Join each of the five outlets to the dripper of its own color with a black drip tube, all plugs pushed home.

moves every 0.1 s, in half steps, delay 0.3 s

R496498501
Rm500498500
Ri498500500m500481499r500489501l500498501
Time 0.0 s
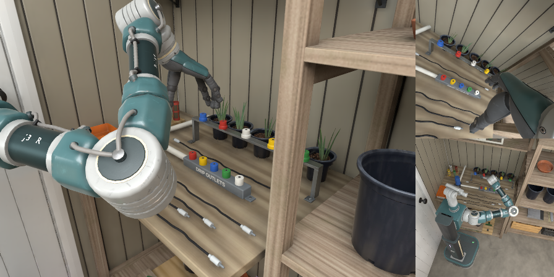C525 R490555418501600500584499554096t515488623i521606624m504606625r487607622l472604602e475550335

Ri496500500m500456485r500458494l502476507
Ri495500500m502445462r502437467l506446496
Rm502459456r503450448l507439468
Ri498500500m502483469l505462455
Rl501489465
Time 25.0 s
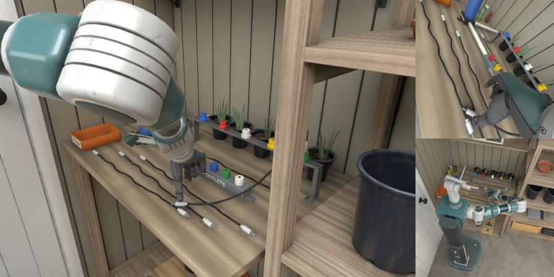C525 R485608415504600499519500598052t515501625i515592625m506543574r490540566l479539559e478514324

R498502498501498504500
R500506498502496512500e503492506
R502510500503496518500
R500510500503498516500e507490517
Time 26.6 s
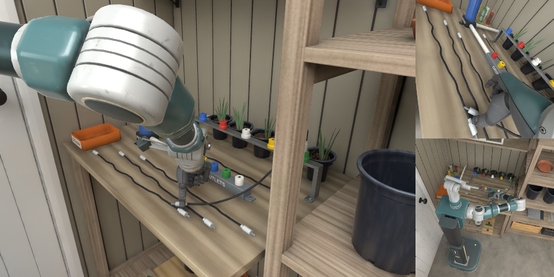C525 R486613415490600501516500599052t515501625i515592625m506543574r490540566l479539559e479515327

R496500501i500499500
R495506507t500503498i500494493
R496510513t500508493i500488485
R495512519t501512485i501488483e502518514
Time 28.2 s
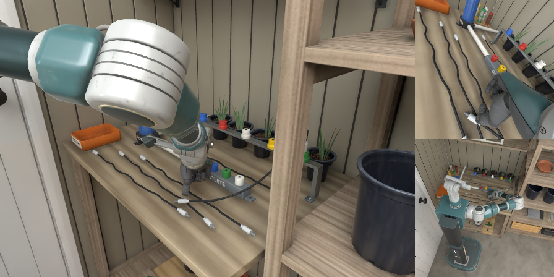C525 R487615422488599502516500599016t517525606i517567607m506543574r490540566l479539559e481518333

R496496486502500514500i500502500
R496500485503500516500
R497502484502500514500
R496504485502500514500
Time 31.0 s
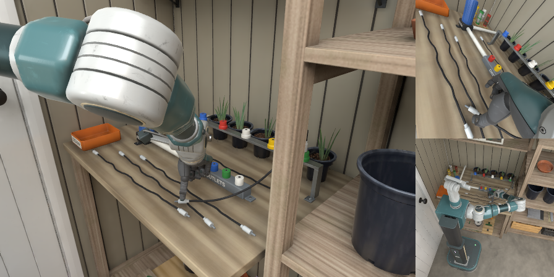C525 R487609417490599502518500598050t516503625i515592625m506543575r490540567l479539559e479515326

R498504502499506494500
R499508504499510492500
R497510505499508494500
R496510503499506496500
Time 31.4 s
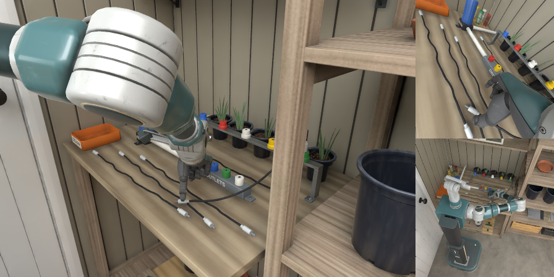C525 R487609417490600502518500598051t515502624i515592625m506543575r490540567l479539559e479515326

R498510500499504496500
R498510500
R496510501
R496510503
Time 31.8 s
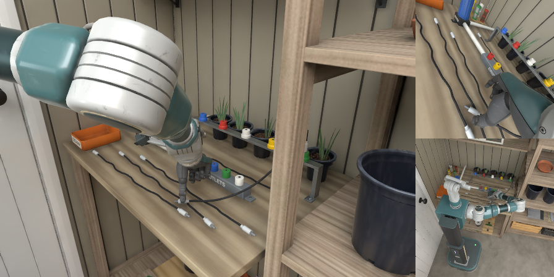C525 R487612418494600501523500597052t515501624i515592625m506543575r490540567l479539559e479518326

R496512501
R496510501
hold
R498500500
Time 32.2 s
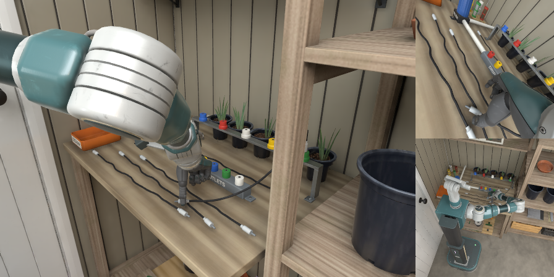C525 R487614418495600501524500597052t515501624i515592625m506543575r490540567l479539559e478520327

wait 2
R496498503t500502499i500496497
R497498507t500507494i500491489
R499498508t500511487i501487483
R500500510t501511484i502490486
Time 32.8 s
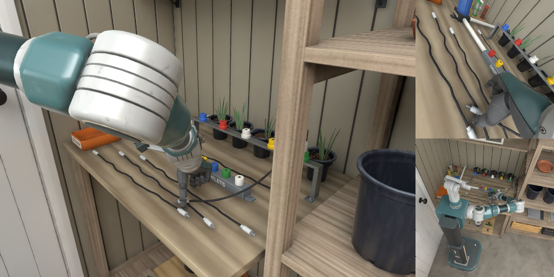C525 R488615418495600501524500597052t515501624i515592625m506543575r490540567l479539559e478520327

R500500510t501509488i502490493
R498498512t501512494i501490498
R500498510t501510498i501495500
Rt500504499i500496500
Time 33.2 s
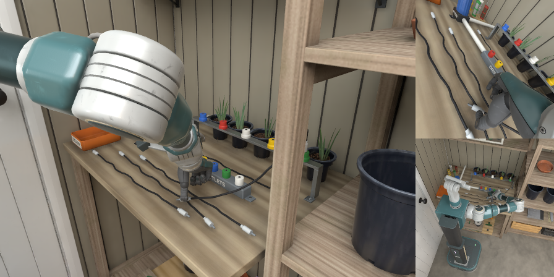C525 R488615419495600501524500597033t516513613i516578609m506543575r490540567l479539559e479520328

R498498500i500498500
R496494499500500502500t500499500
R495494495501500506500t500502500
R495494493501498508500t500502499i500497499m500500499r500500499
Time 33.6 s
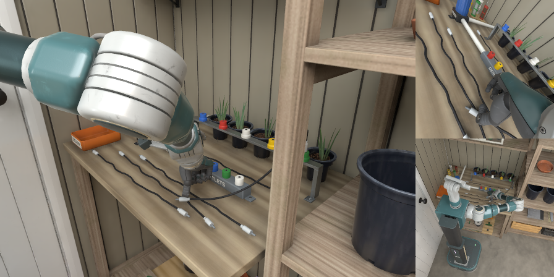C525 R488615421495600501524500597018t517524607i517569608m506543575r490540567l479539559e479521330

R496496490501498508500t501508497i502491496m500500497r500500497l500501499
R496494490502498510500t500501500i500498500m500501500r500500499l500500501
R496496486502496512500t500500501i499503501m500500501r500500501
R496496486504496514500
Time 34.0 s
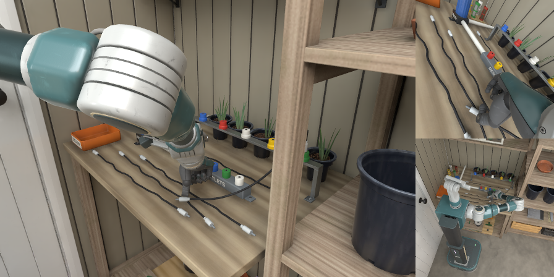C525 R488614420492600502524500597016t516525606i517567608m506543574r490540566l479539559e480519330

R496498486504496514500
R494500485504496514500i500501500
R492502487502496514500
R494504487502496514500
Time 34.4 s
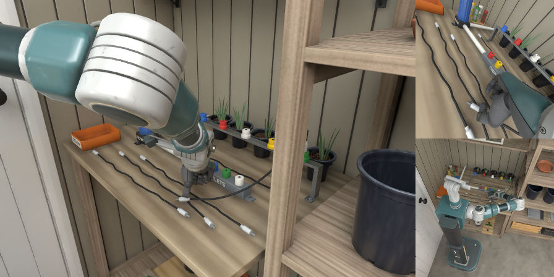C525 R488614418484599503522500598014t517527606i517567607m506543574r490540566l478539560e480517329

R494504491502496512500
R497504492503498508500
R497502496
R496502499500500502500
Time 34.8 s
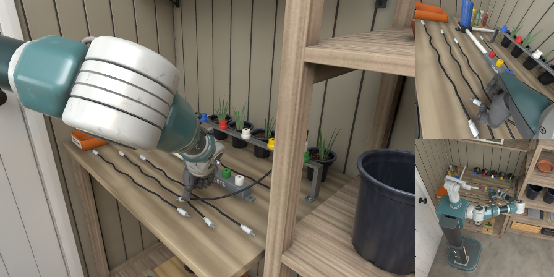C525 R487614415474597505519500598014t517526606i517568608m506543574r490540566l478539560e477522325

R496500501
hold
hold
R496502501500500502500
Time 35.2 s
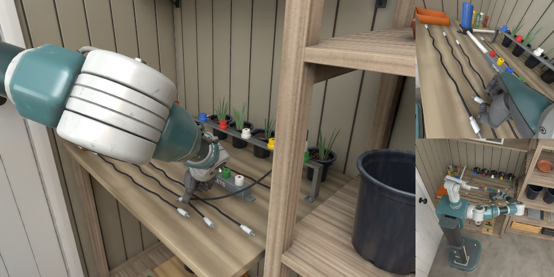C525 R487615414471595506518500598014t517526606i517568608m506543574r490540566l478539560e476524324

R494504503501500506500
R493508505501500508500
R495510505501500506500
R494510503501500504500
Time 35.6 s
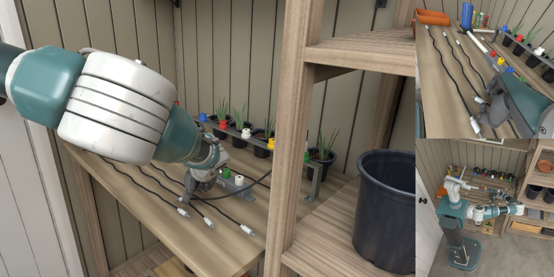C525 R487616414469595506518500598014t517526606i517568608m506543574r490540566l478539560e476525324

R496510501
R496510501
R496510501
R498510500
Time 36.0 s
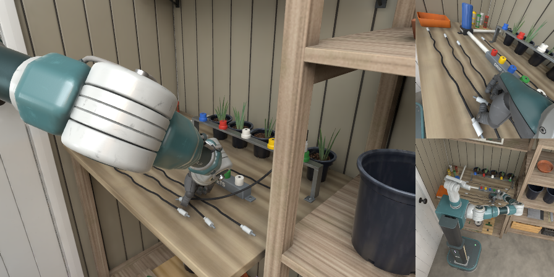C525 R486618414465594506518500598014t517526606i517568608m506543574r490540566l478539560e476527325

R498510500
R498512500e501506508
R498498500e500502500
hold
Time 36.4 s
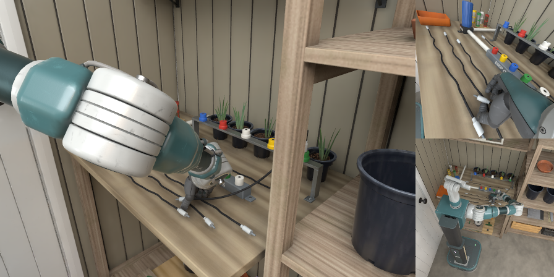C525 R486620414465594506518500598014t517526606i517568608m506543574r490540566l478539560e476529326

hold
hold
hold
Ri499500501
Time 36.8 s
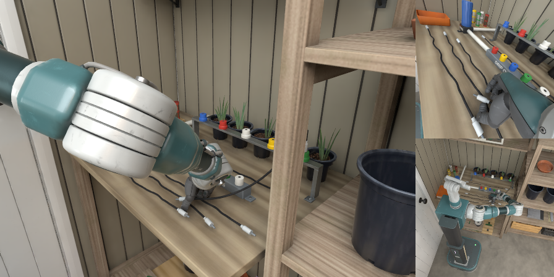C525 R486620414465594506518500598014t517526606i517567607m506543574r490540566l478539560e476529326

Rt501501500
R496500503t501503500i500499500
R497500505t501511496i502490495m500500498r500500498l501501498
R497500505t500503500i500497500m500501500r500500499l501500500
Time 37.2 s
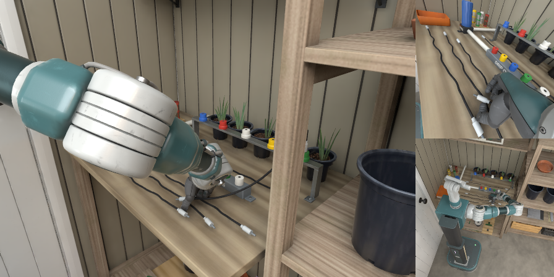C525 R486620414465594506518500598014t517526606i517567608m506543574r490540566l478539560e476529326

R497502505t500506497i501493497m500500499l500500499
Rt502516492i503485492m500500498r500501498l500500498
Rt503525485i505478485m500500497r500500497
R498500500t503520489i504483491m500500497r500500497l501501497
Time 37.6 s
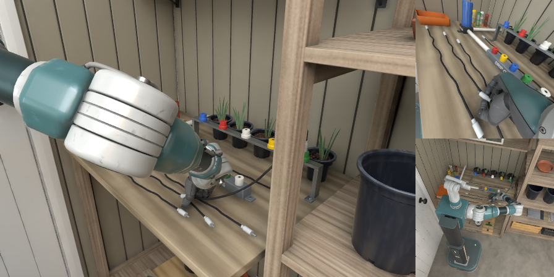C525 R486620415465594506518500598006t518532605i518562606m506544573r490540565l479539559e476529326

Rt501516492i502486494m500500497r500500497
Rt501512494i502489496m500500497r500500497l501501498
Rt500508496i501492497m500500497r500500497l500500498
Rt500505498i500495499m500500497l500500498
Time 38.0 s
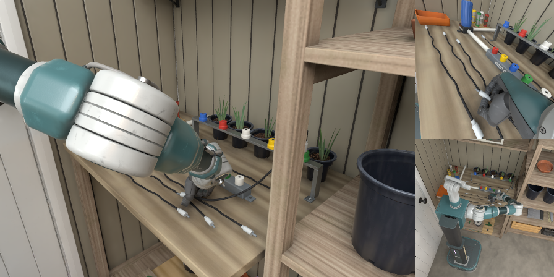C525 R486620416465594506518500598000t519537604i519558604m506545571r490540562l479540556e476530327

Rt500504499i500496499m500500497r500501497l500500498
Rt501509496i501492497m500500497l500501498
Rt501513493i501488494m500500497r500501497l500501498
Rm500500497l500501498
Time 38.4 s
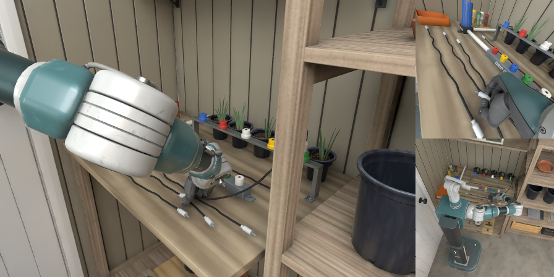C525 R486620415465594506518500598000t518536605i519558606m506545567r490540559l479540554e476530327

Rr500501499
Rl500501499
Rr499502499
Rt502512494r499501500
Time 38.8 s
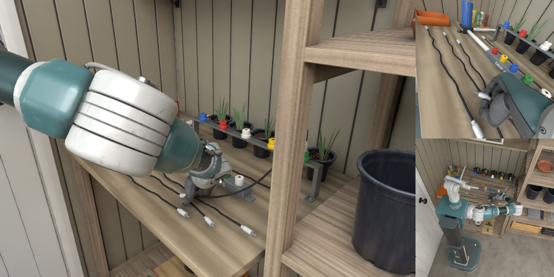C525 R486620416465594507518500598000t517537605i519557606m506545563r490541556l478541551e476530327

Rt502508496i501493496m500500503r500500502l500499501
R498498498t501500500i500500499m500499506r500499503l501498505
R498496498t501495502i499505502m500499510r500498508l501499506
R498494500t501494502i499505502m500499508r500499505l501498507
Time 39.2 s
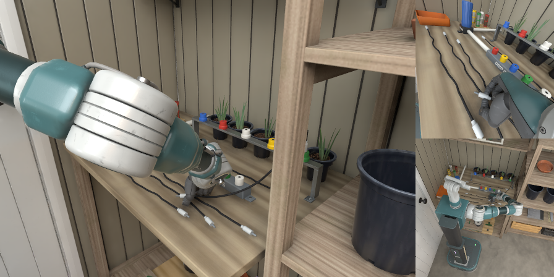C525 R486620416465594507518500598000t517537605i519557606m506545563r490543556l478542551e476530327

Ri499505501
Rt500498500m500500502r500500502
R498498500i500501500r500500502l500500501
Ri500499500m500500501r500500502
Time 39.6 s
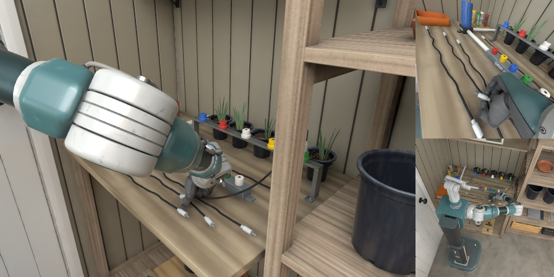C525 R486620415465594506518500598006t518531607i518562608m506543573r490541563l479539558e476529326

hold
Rr500499501
hold
Rt500502500i500498500
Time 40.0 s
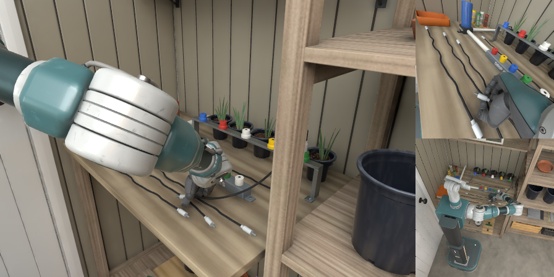C525 R486620415465594506518500598008t518530606i518564608m506543574r490541565l479539559e476529327

Rt500505500i501495500
hold
Ri501495500
Rt500498499i500499499
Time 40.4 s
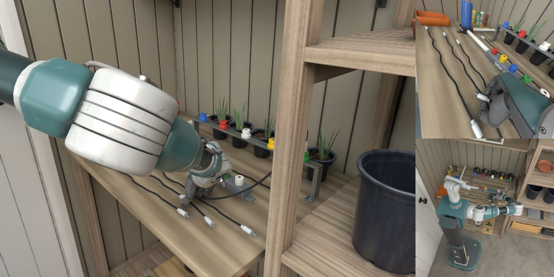C525 R486620415465594506518500598007t518531606i518562608m506543574r490540566l479539559e476529327

Rt501504497i501494497m500500498r500500499l500500499
Rt501511494i502489493m500500497r500500497l501500497
Rt501514493i502487493m500500497
Rm500500497r500500497l501501497
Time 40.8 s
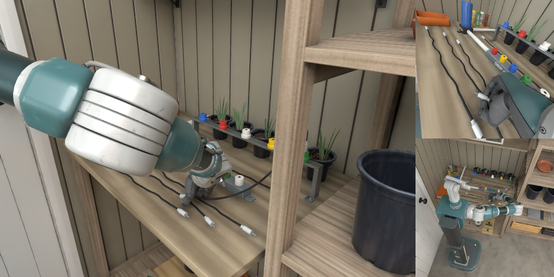C525 R486620415465594506518500598003t518533606i519559608m506543574r490540566l479539559e476529327

Rm500500497r500500497l501500497
Rm500500497l500500498
Rt503512494i496489494m500500497r500500497l500500498
Rm500500497l500500498
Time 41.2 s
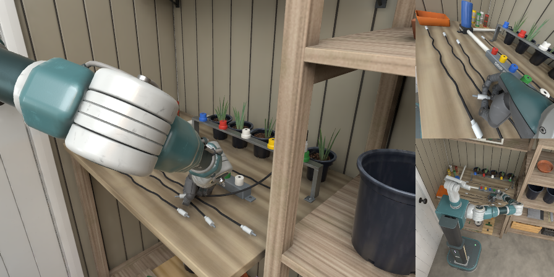C525 R486620415465594506518500598000t516536605i524556607m506543570r490540562l479540556e476529327

hold
Rt504512494i498487493m500500497r500501498l500501498
hold
hold
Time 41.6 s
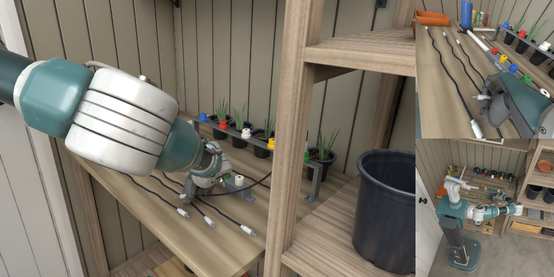C525 R486620415465594506518500598000t515537605i523556608m507543566r490540559l479539553e476529327

Rt503513493i503486491m500501499r499501499l500501499
hold
hold
R496496501m500501499r500502499
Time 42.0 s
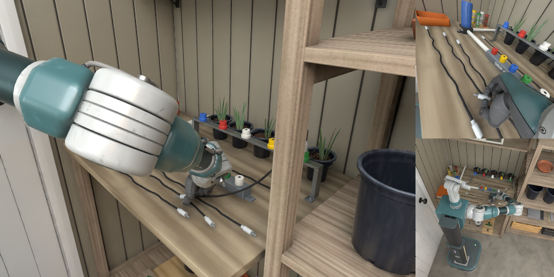C525 R486620415465594506518500598000t516536605i518557608m507543564r490541557l478541552e476529327

R496492501t504521487i504479485m500501500r500501500
R498484500t506529478i506472475
R498476500t507529477i507472475
R500452500499498496500t507529477r500501499
